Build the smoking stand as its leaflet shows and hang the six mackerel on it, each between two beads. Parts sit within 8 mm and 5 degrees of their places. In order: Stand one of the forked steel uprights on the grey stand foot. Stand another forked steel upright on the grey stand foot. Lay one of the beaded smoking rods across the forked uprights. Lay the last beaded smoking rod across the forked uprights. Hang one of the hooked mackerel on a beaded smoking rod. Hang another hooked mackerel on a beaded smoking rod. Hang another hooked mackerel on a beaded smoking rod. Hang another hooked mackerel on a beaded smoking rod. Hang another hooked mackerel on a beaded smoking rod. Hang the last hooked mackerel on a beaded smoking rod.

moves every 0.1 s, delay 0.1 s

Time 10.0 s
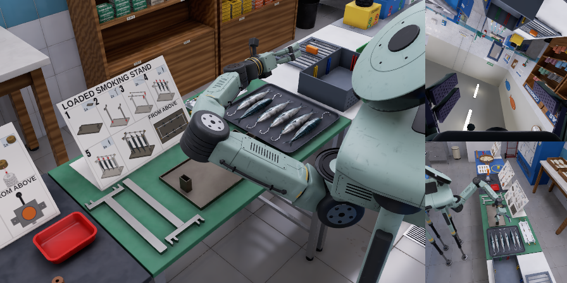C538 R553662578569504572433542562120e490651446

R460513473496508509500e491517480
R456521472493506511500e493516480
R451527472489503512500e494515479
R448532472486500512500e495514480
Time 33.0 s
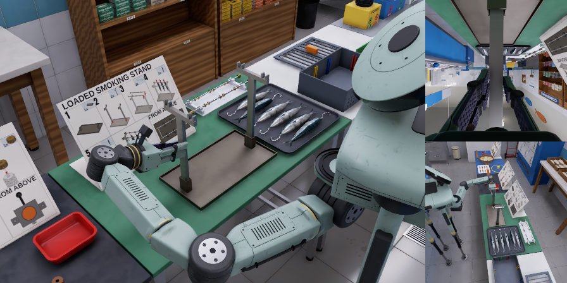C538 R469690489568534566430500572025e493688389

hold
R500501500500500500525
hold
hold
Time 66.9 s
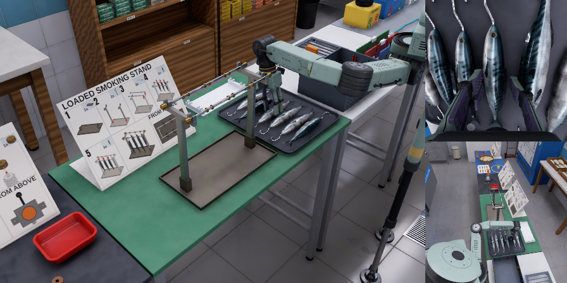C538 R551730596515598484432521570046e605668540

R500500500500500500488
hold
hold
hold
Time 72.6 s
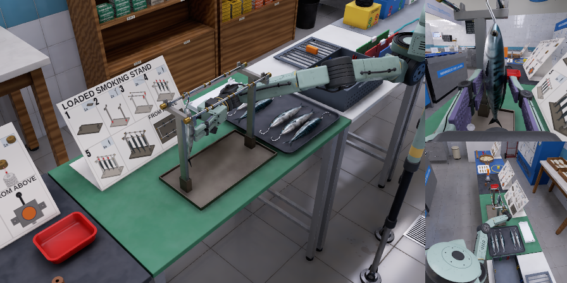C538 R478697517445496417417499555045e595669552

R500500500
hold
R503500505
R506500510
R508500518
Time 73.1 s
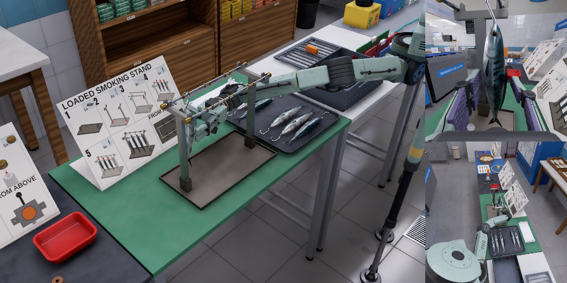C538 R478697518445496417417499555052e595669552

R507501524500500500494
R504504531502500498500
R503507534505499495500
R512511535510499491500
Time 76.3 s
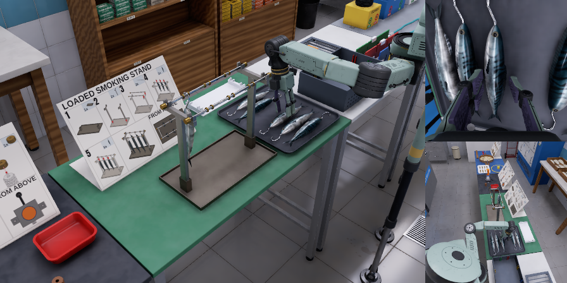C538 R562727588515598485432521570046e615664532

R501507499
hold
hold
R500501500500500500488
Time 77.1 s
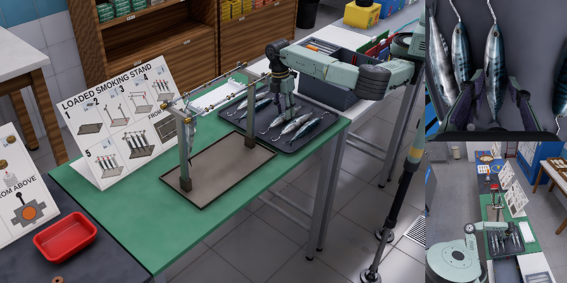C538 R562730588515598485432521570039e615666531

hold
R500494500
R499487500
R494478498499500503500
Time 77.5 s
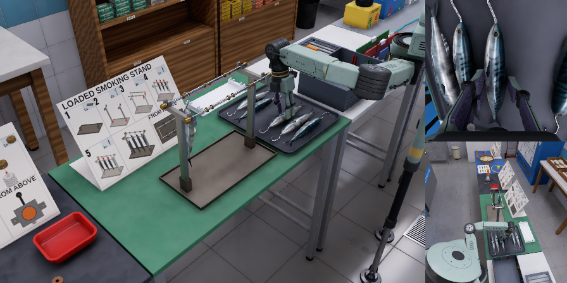C538 R562729588515598485432521570039e615665531

R486472495498500507500
R472470491496500512500
R460470488494500517500
R453471486492500521500
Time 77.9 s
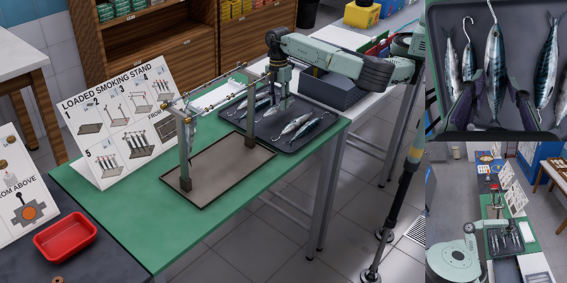C538 R553717585502598481429515569039e616660533

R449471485491499523500e498491506
R447472485490498523500e492500506
R445474485490497523500e490498510
R445475485488496522500e486503512
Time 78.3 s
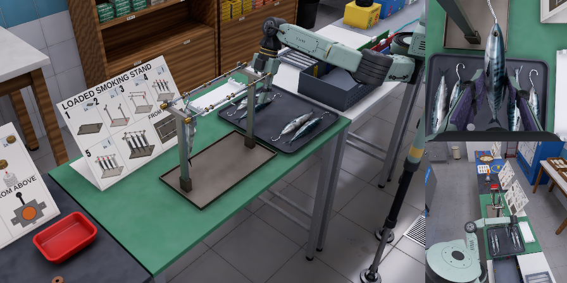C538 R531704578472591468425501567039e615656536

R447477484486495521500e482506515
R449482484485494519500e481501520
R452486484484493518500e481498523
R456490482483492518500
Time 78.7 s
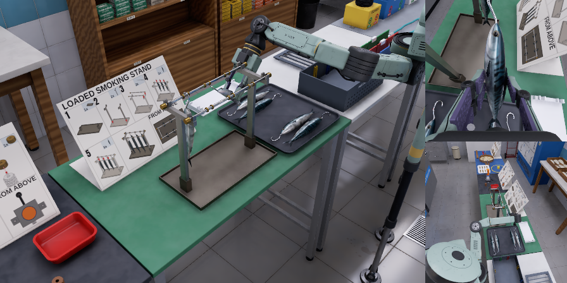C538 R509696571453571448421492561039e607656543

R460495480483492518500
R465501477483493517500
R469505475484493517500
R473508472484492518500
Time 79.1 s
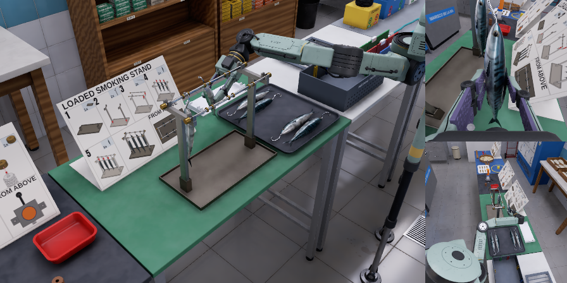C538 R492694561446543427417486553039e599658552

R477510473485493518500
R481511474487494517500
R486510478490496514500
R493506488494498508500
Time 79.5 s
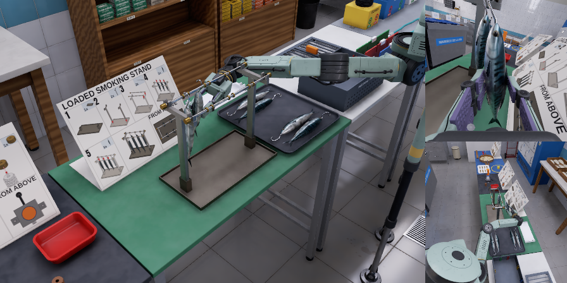C538 R483698551447516417416476548039e592667559

R498502497
hold
hold
R505502494
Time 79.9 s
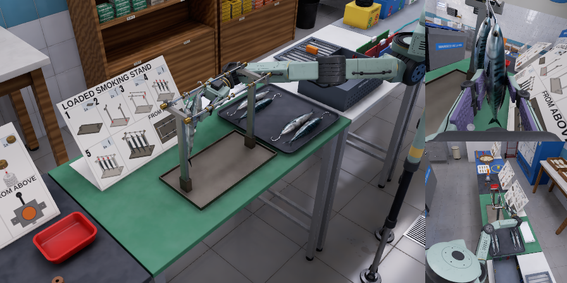C538 R482699548448508415417473548039e591670560

R510503487501499501500
R515504480502498502500
R518503477502497502500
R517494480
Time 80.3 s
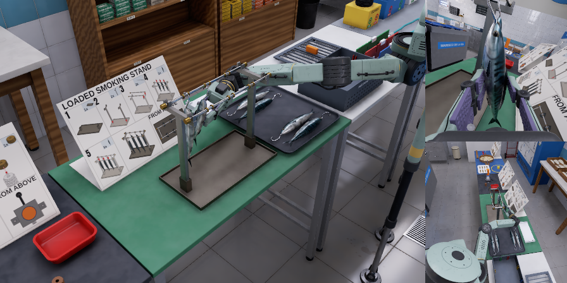C538 R487701542449509414416471546039e594669555

R513485485499499499500
R508479491498500498500
R505480494497500498500
R499485497494502496500
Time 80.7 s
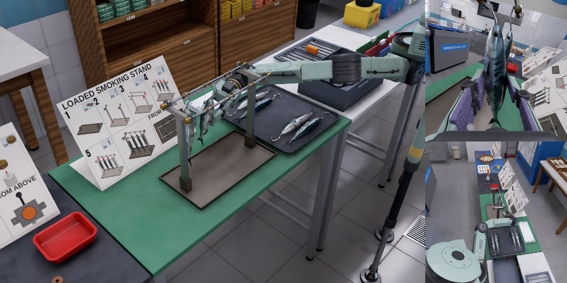C538 R491695536450509414416472546039e599664549

R495493500490504495500
R497501499490504495500
R502508496491503494500
R505510493492502494500
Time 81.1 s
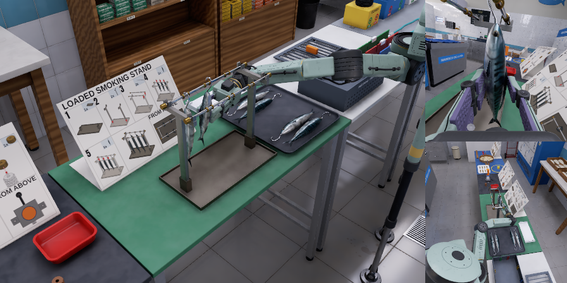C538 R491692535447502415416483552039e600661549

R505510493493502494500
R504508494495501496500
R503506496496500497500
R502503498498500498500
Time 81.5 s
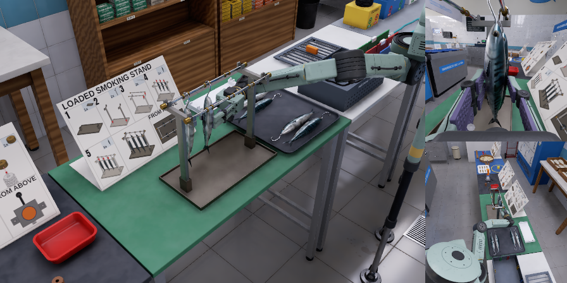C538 R493696532444498417417496556039e601661548

hold
hold
hold
R500502500500500500513
hold
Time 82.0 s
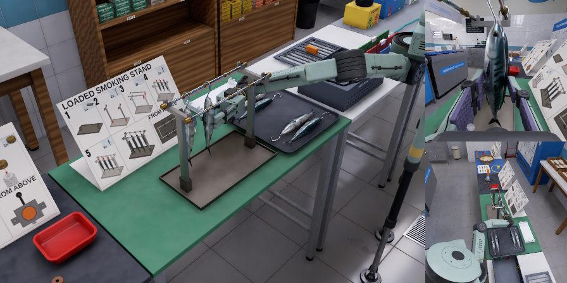C538 R493696532444497417417498556039e601661547

hold
hold
R500499500
hold
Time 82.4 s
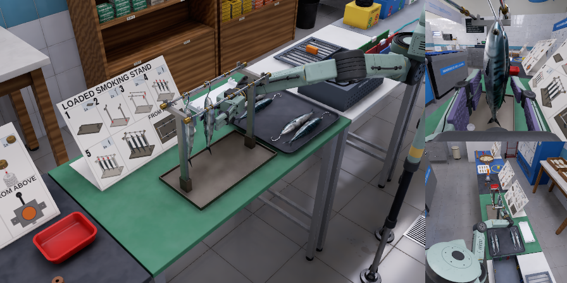C538 R493697532444497417417498556052e601661547

R501500503
R505500507
R507500514
R507500521
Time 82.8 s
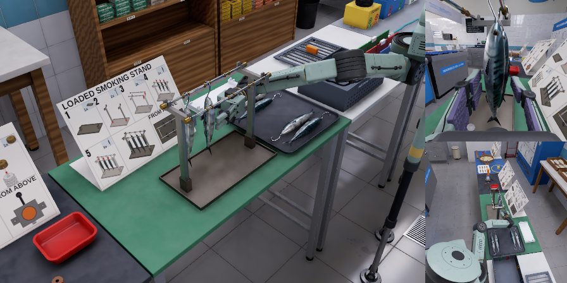C538 R494697533444497417417498556052e602660548

R505502528501500499494
R501504531503500496500
R501507533507499492500
R506511533511499487500
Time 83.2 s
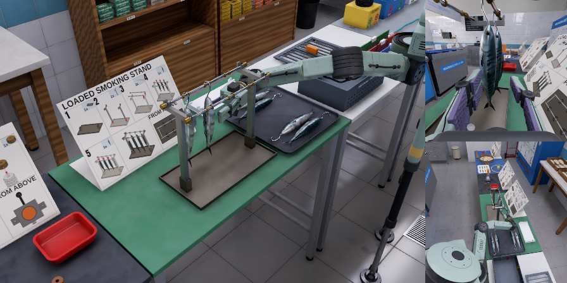C538 R496698544444500417417499556047e600659551

R511514532514499483500
R515515531516499481500
R517516532517499480500e499500502
R519516533517499480500e498503501
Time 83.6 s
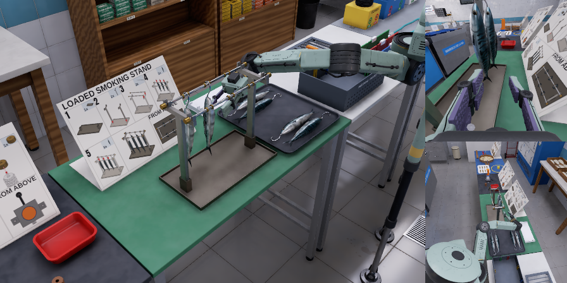C538 R500703558448529419417508556046e599657554

R521516532517499480500
R522515532517499481500
R525515534517499481500
R528514536517500481500
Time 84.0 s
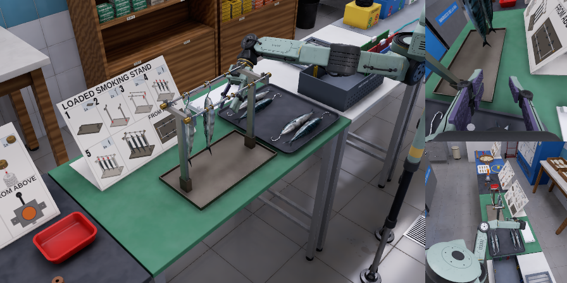C538 R510710573463561430420517558046e598658555

R530511540518501481500
R531507543519501482500
R529504547519500482500
R524503550519499481500
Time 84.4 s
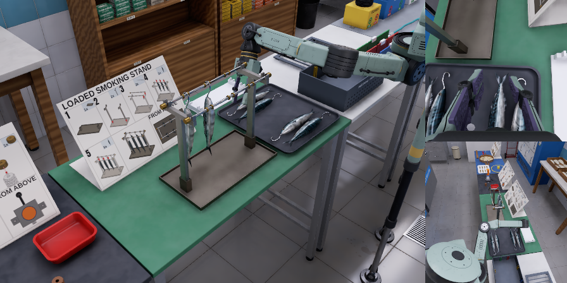C538 R522714591482585451427522565046e596661556

R519503549519498482500e488506519
R516505546518498483500e490505518
R513507536515498487500e493502514
R509514521509499492500e496504506
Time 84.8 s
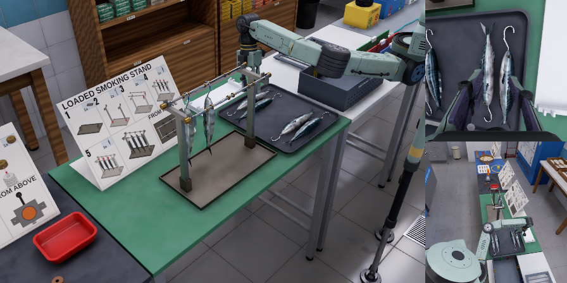C538 R531716612507597476432522570046e591664563

R504514508504499496500e498506501
hold
R500502500
hold
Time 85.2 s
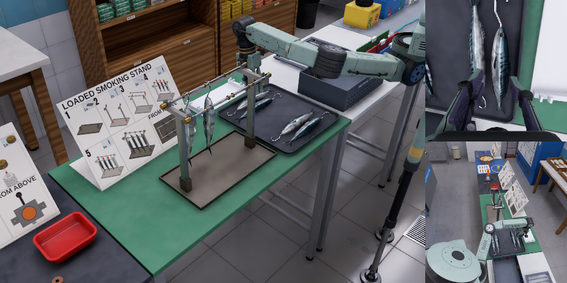C538 R534720618515598484433521571046e590665565

hold
R499506499
R499512498501499500500
R500516497
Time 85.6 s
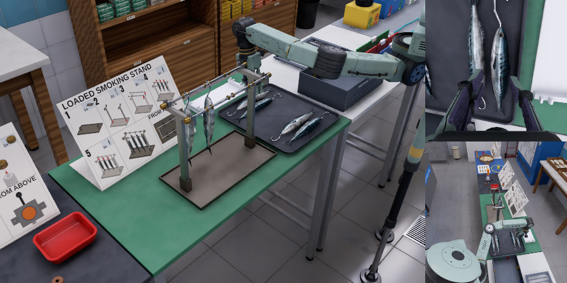C538 R534722617515598485433521571046e590666564

R502515496
R505509495
R506504494
R502505498
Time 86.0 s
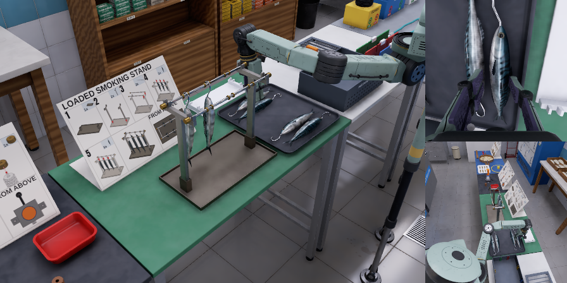C538 R535727616515598485432521570046e591668562

R498508502
R496509504
R497509503500500500488
R498508502
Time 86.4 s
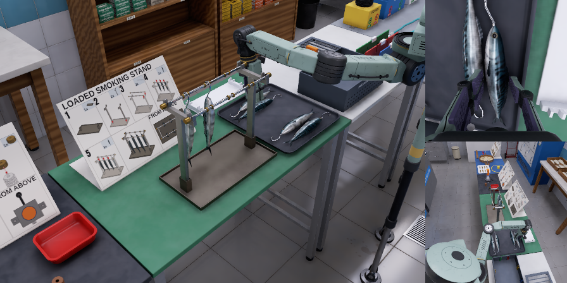C538 R535728616515598485432521570046e590669562

hold
hold
hold
hold
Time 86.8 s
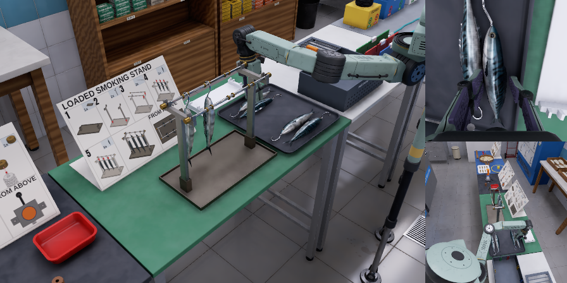C538 R534729617514598484432522570045e590669563

hold
hold
hold
R500506499501501499495
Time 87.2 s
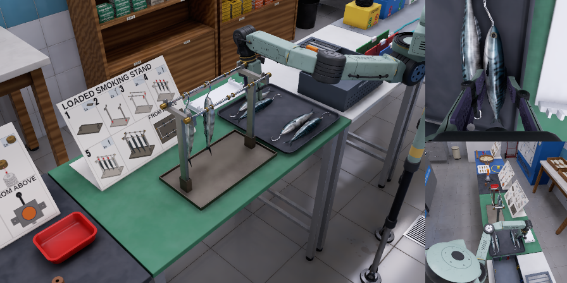C538 R534729617514598485432521570038e590669563

hold
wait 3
R499499500
R499492499501500500500
R497481496500500503500
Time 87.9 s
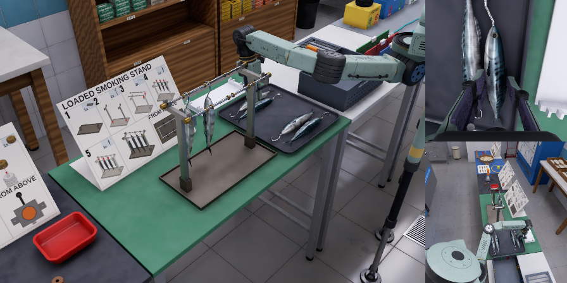C538 R534728617515598485432521570037e590669563

R493471491499501506500
R492478490498501506500
R496492494
hold
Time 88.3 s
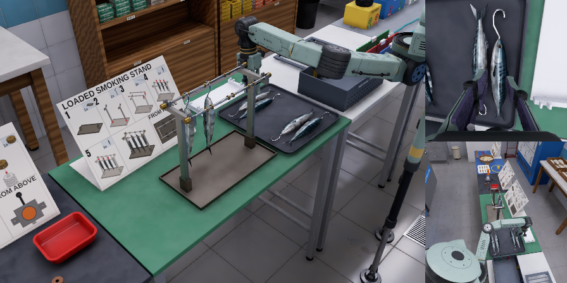C538 R532719613508598483431517570034e592664561

hold
R501502502500500499512
R502504505501499498500
R502508508501499497500
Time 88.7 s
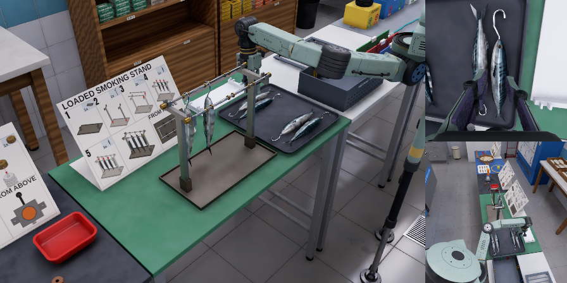C538 R532719613508598483431518570034e592664561

R503510509501499496500
R504511508501499496500
R503512506500499497500
R502512502
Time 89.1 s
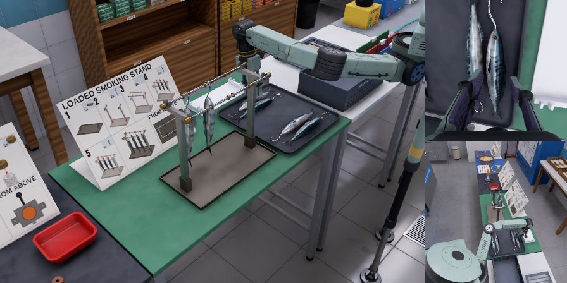C538 R533724617514598485431521569046e590667564

R502511499
R503508497501500500500
R504504496
R505502495
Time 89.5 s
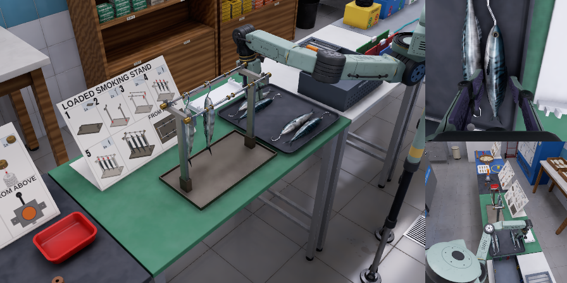C538 R534728617515598485431521569046e590669563

R504501496
R501503499
R498505501
R498506502
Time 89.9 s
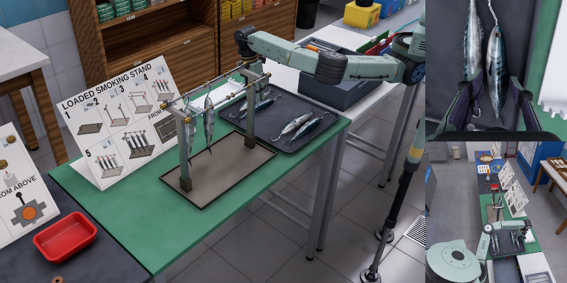C538 R535728616515598485431521569046e591669561

R498506502
R498506501500500500488
hold
hold
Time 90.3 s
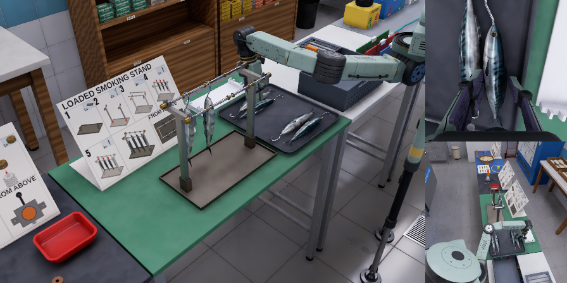C538 R535729616515598484431522569044e590669563

hold
hold
hold
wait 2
R500495500
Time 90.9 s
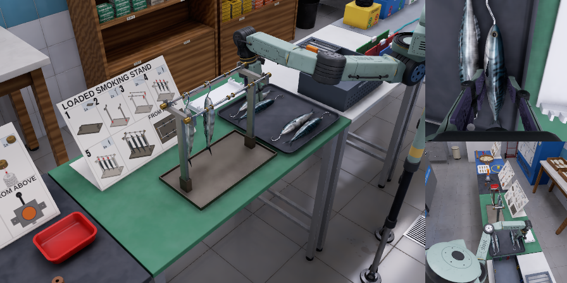C538 R535730616515598485431521569039e590670562

R499488499
R497478496500500502500
R492471492499500506500
R483469481496501513500
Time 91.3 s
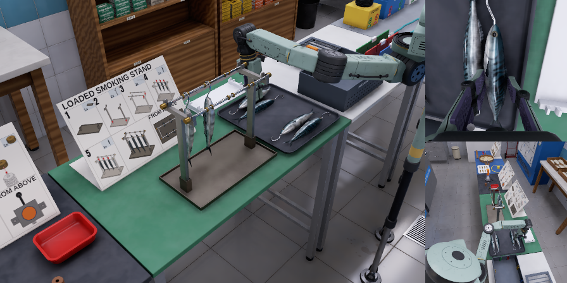C538 R534725616514598485431520569039e591667562

R473470470493501519500
R467471463492500522500
R464473461491500523500
R463474459489500523500e512495484
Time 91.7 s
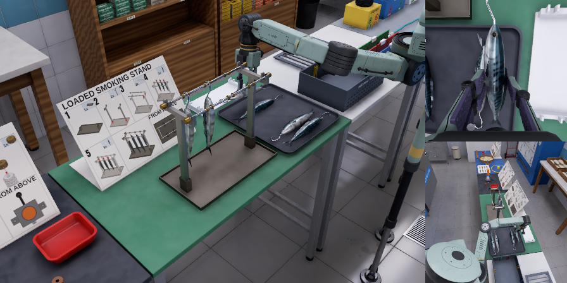C538 R526713606493597478428510569039e596658557

R463476458488499522500e508502486
R464480460487498521500e504508488
R467482462486497521500e503504492
R472487466485495521500e504495497
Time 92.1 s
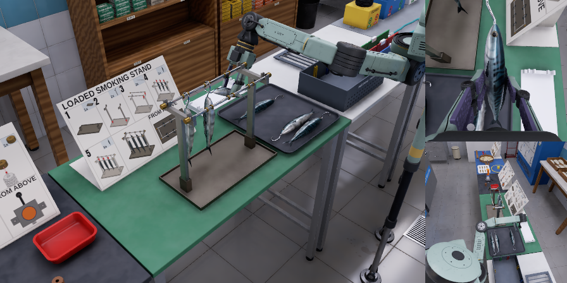C538 R510703588464585463426498567039e600657551

R476490468485494520500e504490501
R482494473485493519500
R487497477485492518500
R492500481485491518500
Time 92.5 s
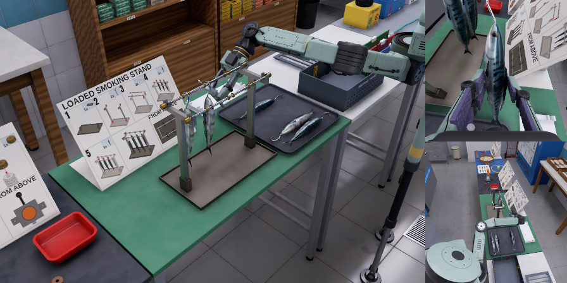C538 R498697573444558441422489562039e601655551

R497503483485489517500
R501505487485489517500
R503506490486489516500
R504505493488490513500
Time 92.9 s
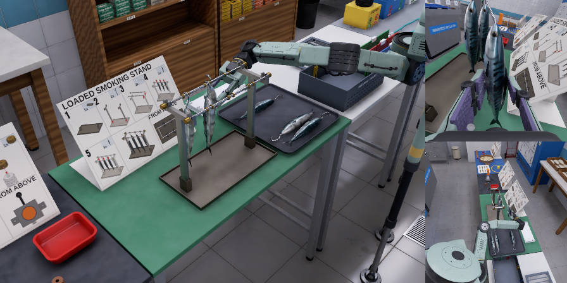C538 R496698566443532424418482554039e597658556

R503504495491492510500
R502502497494495506500
hold
R501500500500500500500
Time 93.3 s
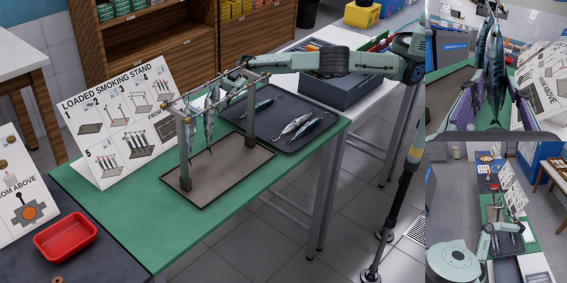C538 R497700563450509414415475547039e592663561

hold
R501500499
R504500494500499500500
R509501488501498501500
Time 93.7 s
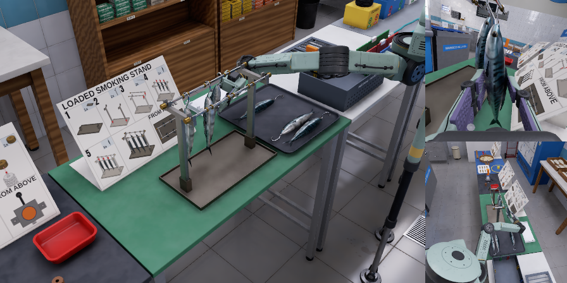C538 R497700563450508414415475547039e593663561

R515502481502498501500
R518501477502498501500e513497479
R516493479501498501500
R512484485499498500500
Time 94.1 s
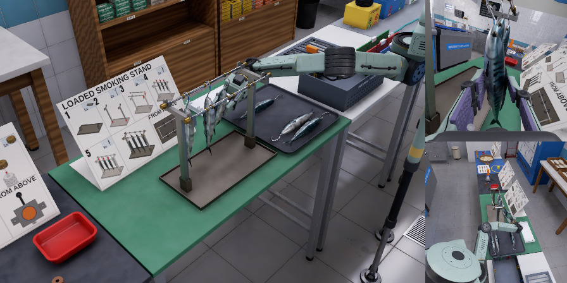C538 R502700557452509413415473544039e597661555

R509479491498499498500
R506480494496501497500
R499486498493503496500
R495493500491504495500
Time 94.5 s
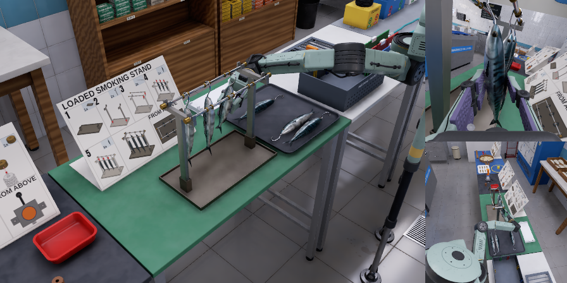C538 R507693550453508412414476544039e602655551

R497502499491503495500
R502507495492503495500
R504510493492502494500
R505510493493502494500
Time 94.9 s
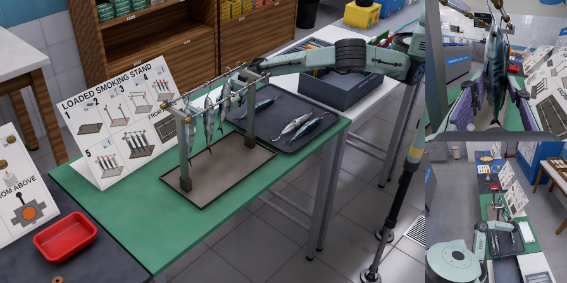C538 R506692549449500414415489551039e602653552

R504508495495501496500
R504506496496500497500
R502503498
hold
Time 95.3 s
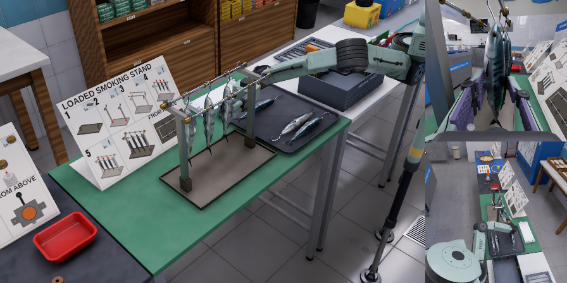C538 R508696547447496415415499553039e603653551

hold
hold
R500500500500500500513
hold
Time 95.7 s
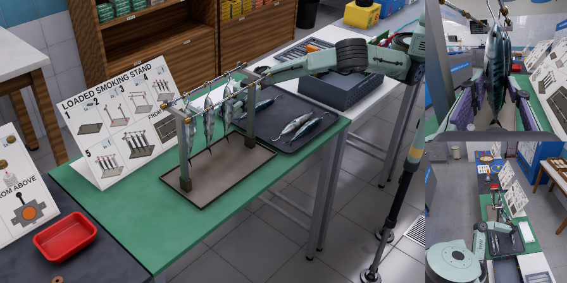C538 R508696547447496415415500553039e603653551

hold
hold
hold
hold
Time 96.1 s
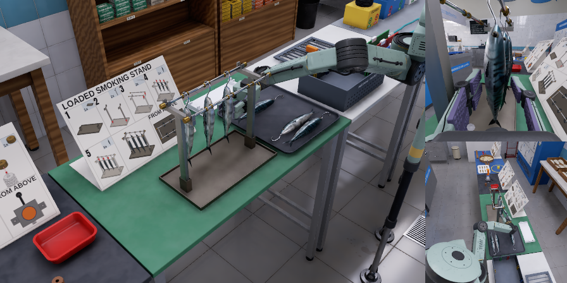C538 R508696547447496415415500553052e603653551

R502501503
R505501507
R506500515
R506500522
R502503530501500500494
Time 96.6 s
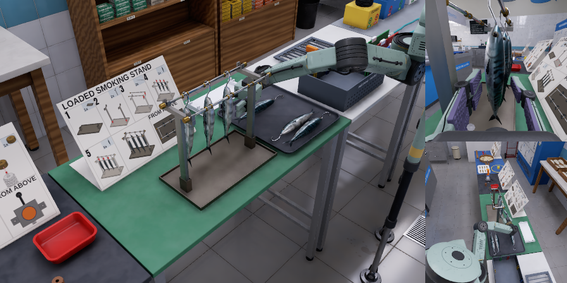C538 R510696550447496415415500553052e602653552

R497508536504501499500e486510514
R500513541510502498500e488511510
R512518544518504496500e496507501
R524516546523505493500
